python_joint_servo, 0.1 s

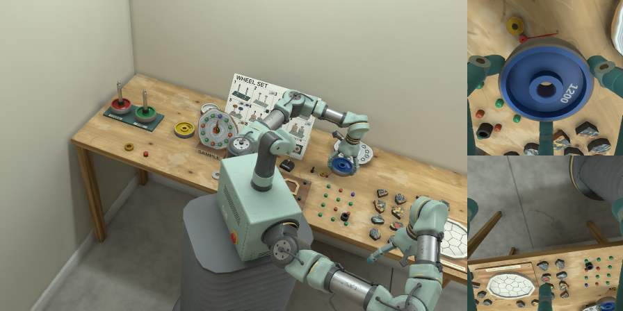R joints 136 63 -103 117 -108 134 86, 355 -327 312, 0 0 -100, -17 99 0, 142, tips 0 -82 147, 71 41 147, -71 41 147. L joints 94 39 -97 82 -119 104 57, 571 258 89, 0 0 -100, 68 73 0, 93, tips 0 56 147, 48 -26 147, -47 -25 147. Torso joints 363. Base. Camera -450 -788 1409, 30 65 -70, 94 -33 10
right.servo_j([2.374, 1.099, -1.800, 2.036, -1.894, 2.335, 1.507])
right.gripper.move(0.142)
right.move_thumb(0.000, -0.082, 0.147)
right.move_index(0.071, 0.041, 0.147)
right.move_middle(-0.071, 0.041, 0.147)
left.servo_j([1.644, 0.685, -1.696, 1.435, -2.071, 1.807, 0.996])
left.gripper.move(0.093)
left.move_thumb(0.000, 0.056, 0.147)
left.move_index(0.048, -0.026, 0.147)
left.move_middle(-0.047, -0.025, 0.147)
torso.move(0.363)
base.move(0.000, 0.000, 0.000)

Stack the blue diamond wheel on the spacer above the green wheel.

left.servo_j([1.707, 0.851, -1.699, 1.590, -2.078, 1.869, 1.067])
left.gripper.move(0.078)
left.move_thumb(0.000, 0.041, 0.146)
left.move_index(0.024, -0.016, 0.143)
left.move_middle(-0.023, -0.015, 0.143)
